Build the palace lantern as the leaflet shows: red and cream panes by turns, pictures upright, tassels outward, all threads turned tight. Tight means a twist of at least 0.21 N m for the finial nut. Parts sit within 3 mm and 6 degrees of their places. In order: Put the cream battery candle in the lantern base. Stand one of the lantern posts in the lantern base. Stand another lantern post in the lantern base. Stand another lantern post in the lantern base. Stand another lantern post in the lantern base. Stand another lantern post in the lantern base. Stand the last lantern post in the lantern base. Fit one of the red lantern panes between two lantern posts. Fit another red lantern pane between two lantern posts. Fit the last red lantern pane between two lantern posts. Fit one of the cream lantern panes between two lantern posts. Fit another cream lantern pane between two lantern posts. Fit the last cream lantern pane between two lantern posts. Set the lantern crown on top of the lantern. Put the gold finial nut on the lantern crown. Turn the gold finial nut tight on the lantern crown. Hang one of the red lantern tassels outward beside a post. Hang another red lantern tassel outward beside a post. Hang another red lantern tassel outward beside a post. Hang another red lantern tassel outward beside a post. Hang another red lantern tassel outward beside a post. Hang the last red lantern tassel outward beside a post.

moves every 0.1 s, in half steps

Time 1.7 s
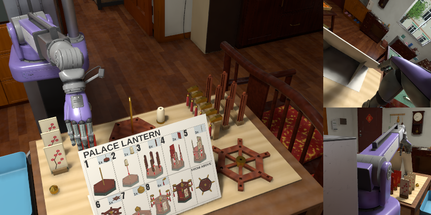C541 R444691440500600500525500403093t515490622i521603619m504605623r487605619l472601598e421647486

R497498501
R497492501
R497480501e500482500
R497462501e502464501
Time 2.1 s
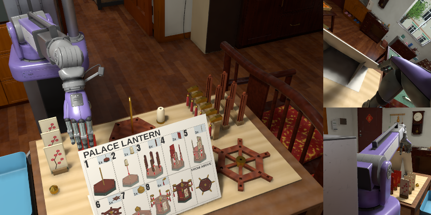C541 R444688440500600500525500403093t515490622i521603619m504605623r487605619l472601598e421645486

R497448501e502450501
R497442501e502444501
R497446501e498448499
R497452501e500454500
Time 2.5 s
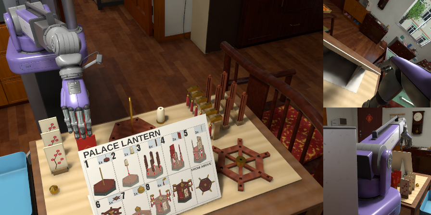C541 R444679439500600500525500403093t515490622i521603619m504605623r487605619l472601598e421634486

R497460501e502460501
R496470503e499470502
hold
R497496501
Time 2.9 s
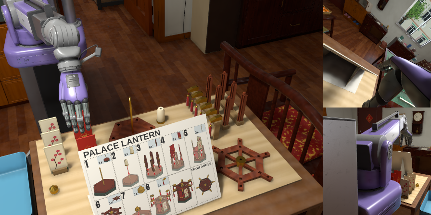C541 R444673440500600500525500403093t515490622i521603619m504605623r487605619l472601598e421628486

hold
hold
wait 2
Rr500497501
Ri501500500m501500500r500478503l501490505
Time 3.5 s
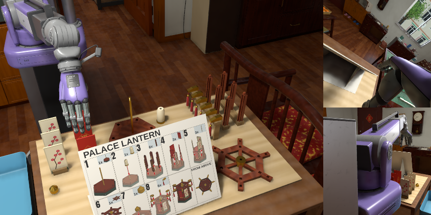C541 R444673440500600500525500403093t515490622i521603619m504605623r487604620l472601598e421628486

Ri502500500m502500500r501449493l503466506
Rr503433467l507442491
Ri502500500r503450460l508444473
Rr502474465l506464470
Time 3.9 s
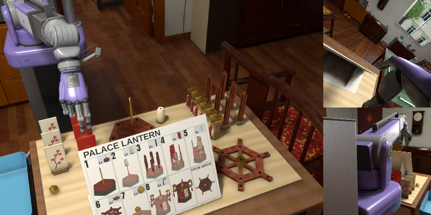C541 R444673440500600500525500403093t515490622i524603619m506605623r490535590l478540588e421628486

Rr501495487l504485477
Rr501499497
R500496500500504500500t500503500i500498501m500498500r501499496l502498494
R510490498503514499500t500506500i500495502m500494500
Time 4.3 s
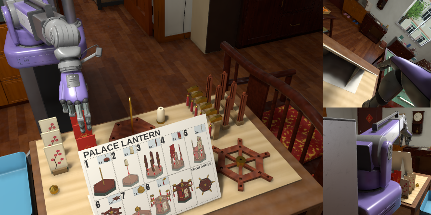C541 R444673439500600500524500403093t515491622i524603619m506605623r491532582l481532572e421628486

R526480493506526501500t500509500i500492502m500491500
R545470487509544500500t500510500i500490503m500489500
R561462481513560500500t500511500i500490502m500489500
R571456480514572498500t500512500i500493502m500489500
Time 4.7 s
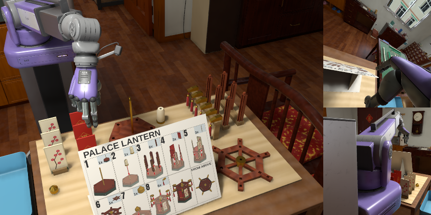C541 R455667437502600508489508401073t515503622i524591622m506591623r491531578l482532571e436622482

R573452479515576496500t500511500i500492501m500490500
R568454481513570496500i500493500m500495500
R558458482512560495500t500499500i500495500m500496500
R541470489509544496500t500498500i500497500
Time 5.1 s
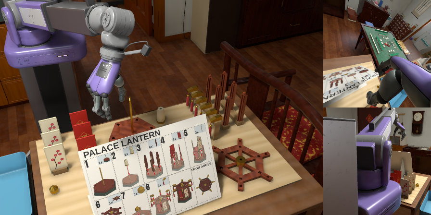C541 R469658433510598514446518418058t515511622i524583623m506584623r491531578l482532571e458612470

R525480495506528496500t500499500
R510490498503514499500t500502500
Rt500506499i500496500m500496499r500500498l501500499
Rt500502500i499500500m501500500r500500499l501500500
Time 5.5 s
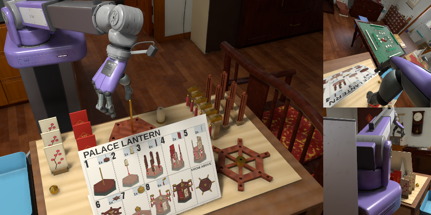C541 R472657432512598515438520424055t515512622i524582623m506582623r491531578l482532570e464609467

Ri500501500
Ri500502500
Rm500501500
R496494503
R494494504
hold
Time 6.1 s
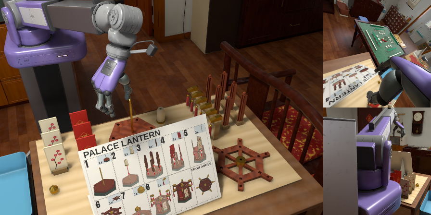C541 R471656432512598515438520424055t515513622i524582623m507583623r492531578l482532570e464609467

hold
hold
R502510519499500497500
R509524540496498496500
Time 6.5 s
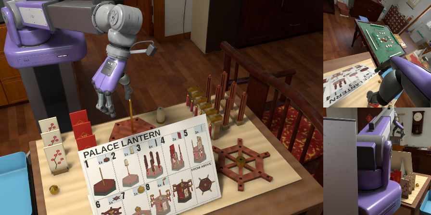C541 R472658435513598515439520423055t515513622i524582623m507583623r492531578l482532570e463609468

R518544567491498495500
R523560588489498495500
R526570603488498492500
R528570608488498489500
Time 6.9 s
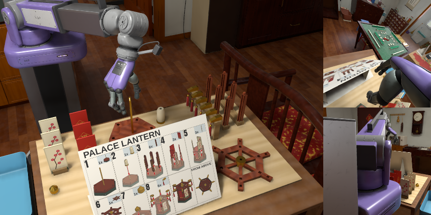C541 R477671452517598507441516421055t515513622i524582623m507583623r492531578l482532570e464621487

R528574613488498489500
R529574611489498490500
R529574611488496492500
R530574609488496492500
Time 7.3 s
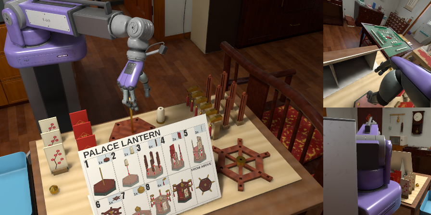C541 R484687475524597498443512419055t515513622i524582623m507583623r492531578l482532570e464637512

R529574611489496490500
R528574608489498490500
R528574608489498490500
R530578609489496490500
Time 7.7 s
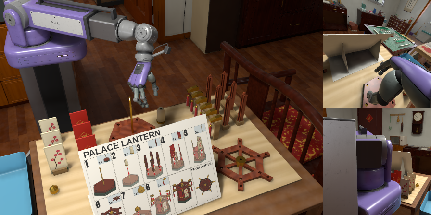C541 R491702497530595490445509417055t515513622i524582623m507583623r492531578l482532570e465652535

R528578608489496490500
R527578606489496490500
R525572598492496489500
R523570588494496490500
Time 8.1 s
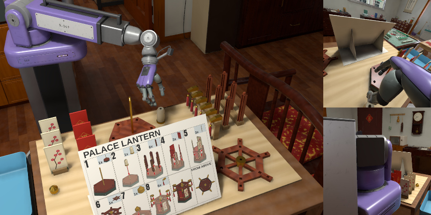C541 R497718518537591484448506415055t515513622i524582623m507583623r492531578l482532570e466668557

R517558569495496493500
R512548551496498496500
R508538529
R503530513
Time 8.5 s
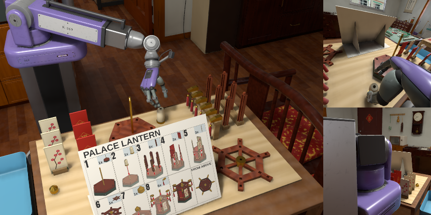C541 R500728527540590481449505414055t515513622i524582623m507583623r492531578l482532570e466678567

R500516504
hold
hold
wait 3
R499500497
